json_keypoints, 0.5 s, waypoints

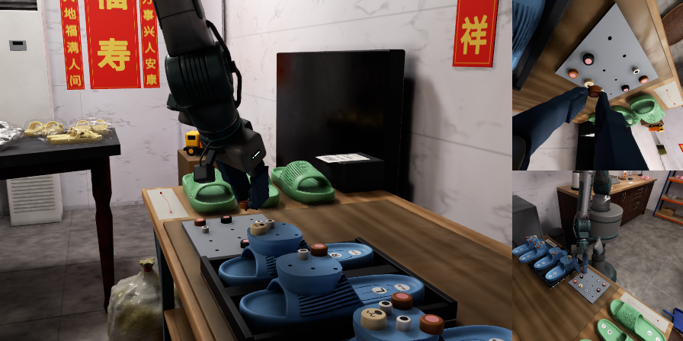R 380 524 99, 17 57 -81, -81 54 21, 17. Camera 489 -287 322, -11 97 -22, 99 11 0
{"arm": {"points": [359.8, 455.9, 196.2, 394.8, 513.9, 95.3, 364.5, 534.0, 103.3]}}

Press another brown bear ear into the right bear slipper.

{"arm": {"points": [413.2, 380.6, 225.5, 445.9, 439.9, 125.0, 418.7, 458.1, 132.5]}}
